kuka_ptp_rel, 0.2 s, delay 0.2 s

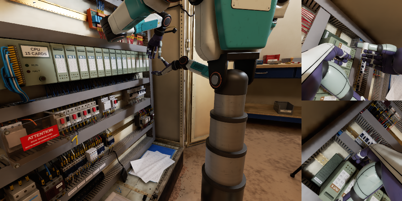R joints 19 3 -23 97 39 -34 147, 616 55 966, 64 62 45, 39 24 -89, 93, tips 15 -10 122, 21 103 119, 4 105 123, -13 105 119, -28 101 98. L joints 77 32 -69 112 -134 104 -114, 533 88 1024, -6 15 -99, -100 -6 5, 93, tips 15 10 122, 21 -103 119, 4 -105 123, -13 -106 119, -28 -102 98. Torso joints 414. Camera -392 410 971, 93 -27 -24, -29 -95 -5

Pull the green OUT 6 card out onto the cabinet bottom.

R: PTP_REL {A1 0.01, A2 0.00, A3 0.04, A4 -0.35, A5 0.66, A6 0.19, A7 0.07}
L: PTP_REL {A1 1.19, A2 -0.16, A3 -0.94, A4 -0.11, A5 0.26, A6 0.06, A7 -0.17}
